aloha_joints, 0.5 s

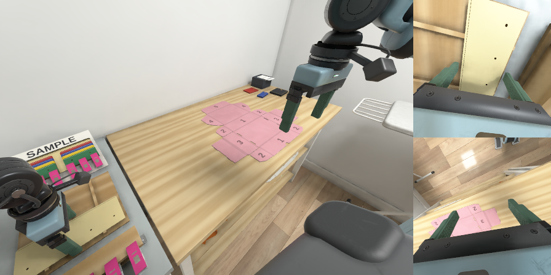R joints 30 115 22 117 122 -95 34, 370 -398 273, 0 0 -100, 0 100 0, 110. L joints 110 38 -84 99 -98 91 -18, 523 176 29, -1 0 -100, -98 -18 1, 99. Torso joints 355. Base. Camera 207 -43 468, 68 -39 -62, -50 -87 0
[1.920, 0.655, -1.464, 1.736, -1.713, 1.592, -0.317, 0.90, 0.519, 2.011, 0.386, 2.051, 2.128, -1.661, 0.597, 1.00, 0.355, 0.000, 0.000, 0.000]

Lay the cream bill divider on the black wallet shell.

[1.912, 0.657, -1.463, 1.731, -1.713, 1.583, -0.324, 0.79, 0.518, 2.011, 0.386, 2.051, 2.128, -1.660, 0.597, 1.00, 0.355, 0.000, 0.000, 0.000]
